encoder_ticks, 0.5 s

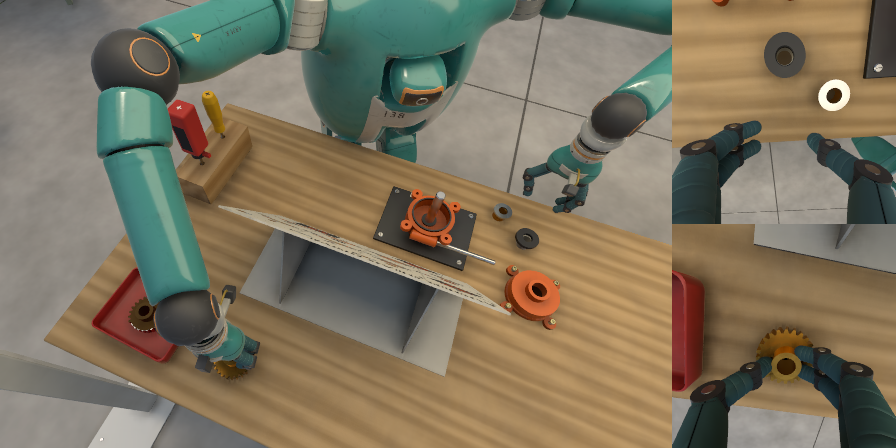R joints 115 77 -132 74 125 -56 -62, 528 -482 35, 1 0 -100, 43 90 1, 23, tips 0 -20 144, 12 19 146, -12 21 146. L joints 89 76 -75 125 -92 80 -65, 398 221 66, 0 1 -100, -71 -71 -1, 49, tips 0 34 145, 12 -32 147, -12 -33 146. Torso joints 444. Base. Camera 699 -360 727, -47 17 -87, 28 96 3
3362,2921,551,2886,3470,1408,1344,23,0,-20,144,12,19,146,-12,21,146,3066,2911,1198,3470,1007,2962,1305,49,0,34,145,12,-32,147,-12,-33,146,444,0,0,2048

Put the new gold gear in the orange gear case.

3448,2998,656,2945,3379,1246,1418,7,0,8,130,12,-2,137,-12,-2,137,3065,2910,1197,3470,1006,2961,1305,50,0,34,145,12,-32,147,-12,-33,146,445,0,0,2048
